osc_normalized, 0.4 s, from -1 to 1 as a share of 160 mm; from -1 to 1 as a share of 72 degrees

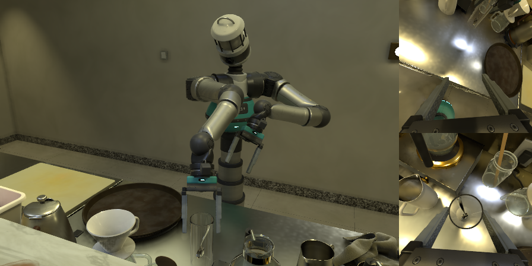R 600 -390 117, 47 -18 -87, -35 -94 1, 78. L 349 -148 163, 26 -54 -80, -28 -84 47, 77. Camera 1293 -671 629, -89 35 -31, 36 93 1

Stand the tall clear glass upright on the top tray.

[0.032, -0.010, -0.060, 0.000, 0.000, 0.000, -0.94, 0.000, 0.000, 0.000, 0.000, 0.000, 0.000, -0.94]
